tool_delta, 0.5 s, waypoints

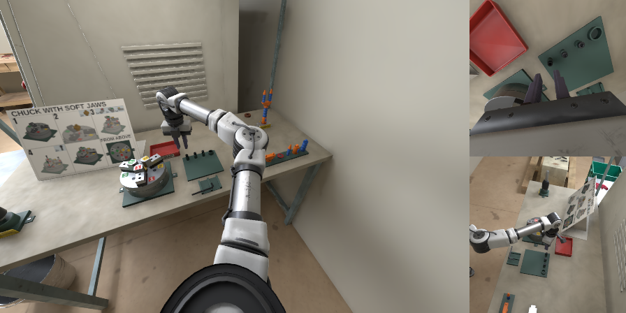R -241 445 565, -1 100 1, 100 1 5, 24. Base. Camera 546, 0 67 74, 100 0 0

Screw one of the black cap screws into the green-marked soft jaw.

R506506529499500494500 B500500500
